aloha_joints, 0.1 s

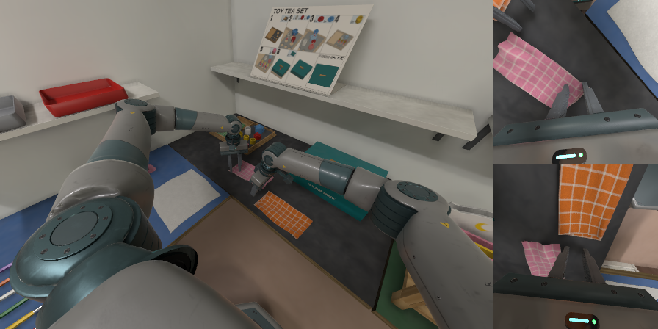R joints 79 -16 -98 69 -99 66 2, 527 316 781, 2 27 -96, -100 8 0, 34. L joints 87 65 -106 92 -91 71 -105, 579 489 775, -1 -2 -100, -74 68 0, 34. Torso joints 649. Base. Head 38 42. Camera 121 55 1380, 58 46 -67, 62 -79 0
[1.522, 1.128, -1.850, 1.612, -1.592, 1.247, -1.827, 0.26, 1.385, -0.286, -1.709, 1.202, -1.720, 1.148, 0.027, 0.26, 0.649, 0.000, 0.000, 0.000, 0.663, 0.734]

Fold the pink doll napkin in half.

[1.546, 1.136, -1.838, 1.625, -1.582, 1.280, -1.825, 0.26, 1.411, -0.281, -1.693, 1.235, -1.707, 1.168, 0.050, 0.26, 0.649, 0.000, 0.000, 0.000, 0.662, 0.734]
